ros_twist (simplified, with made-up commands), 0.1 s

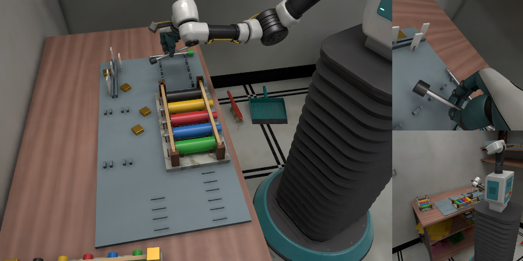R 447 -523 936, 0 0 -100, 0 -100 0, 5, tips 15 36 124, 24 55 126, 7 56 125, -10 42 56, -22 42 51. Base. Camera 873 416 1621, -34 -59 -73, -86 50 -1

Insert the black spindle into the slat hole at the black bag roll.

twist: {linear: {x: 0.017, y: 0.039, z: 0.000}, angular: {x: 0.00, y: 0.02, z: 0.66}}
gripper: {position: 0.000}
thumb: {thumb_x: 0.000, thumb_y: 0.000, thumb_z: 0.000}
index: {index_x: 0.000, index_y: 0.000, index_z: 0.000}
middle: {middle_x: 0.000, middle_y: 0.000, middle_z: 0.000}
ring: {ring_x: 0.000, ring_y: 0.000, ring_z: 0.000}
little: {little_x: 0.000, little_y: 0.000, little_z: 0.000}
cmd_vel: {linear: {x: 0.000, y: 0.000}, angular: {z: 0.00}}
